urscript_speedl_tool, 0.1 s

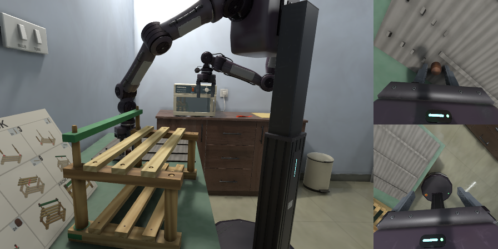R 114 85 1254, 0 100 0, 74 0 67, 110. L -265 339 960, 0 100 0, 80 0 59, 41. Base. Camera 367, 1 21 98, 100 -3 0

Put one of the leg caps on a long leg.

speedl(in_tool([0.000, 0.000, 0.000, 0.00, 0.00, 0.00]), a=5) # right
rq_move(0) # right
speedl(in_tool([0.000, 0.000, 0.000, 0.00, 0.00, 0.00]), a=5) # left
rq_move(252) # left
set_base([0.000, 0.000, 0.00])
